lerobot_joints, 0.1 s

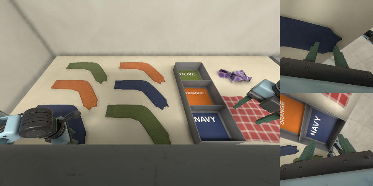R joints 3 91 25 132 95 -94 97, 328 -399 1000, -1 0 -100, -82 -58 0, 65. L joints 72 78 -81 141 61 -78 10, 278 311 835, 1 0 -100, -83 -55 -1, 41. Torso joints 444. Base. Head 0 54. Camera 165 0 1347, 59 0 -81, 0 -100 0
{"right_j1.pos": 2.9, "right_j2.pos": 90.8, "right_j3.pos": 24.8, "right_j4.pos": 132.1, "right_j5.pos": 94.7, "right_j6.pos": -93.6, "right_j7.pos": 97.2, "right_grip.pos": 59, "left_j1.pos": 72.5, "left_j2.pos": 78.0, "left_j3.pos": -81.0, "left_j4.pos": 141.4, "left_j5.pos": 60.6, "left_j6.pos": -78.1, "left_j7.pos": 9.6, "left_grip.pos": 37, "t1.pos": 444.0, "forward.pos": 0.0, "left.pos": 0.0, "turn_left.pos": 0.0, "pan.pos": 0.0, "tilt.pos": 53.9}

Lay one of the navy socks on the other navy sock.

{"right_j1.pos": 2.9, "right_j2.pos": 90.8, "right_j3.pos": 24.8, "right_j4.pos": 132.1, "right_j5.pos": 94.7, "right_j6.pos": -93.6, "right_j7.pos": 97.2, "right_grip.pos": 59, "left_j1.pos": 72.3, "left_j2.pos": 77.9, "left_j3.pos": -81.1, "left_j4.pos": 141.2, "left_j5.pos": 60.3, "left_j6.pos": -77.9, "left_j7.pos": 9.5, "left_grip.pos": 37, "t1.pos": 444.0, "forward.pos": 0.0, "left.pos": 0.0, "turn_left.pos": 0.0, "pan.pos": 0.0, "tilt.pos": 53.8}
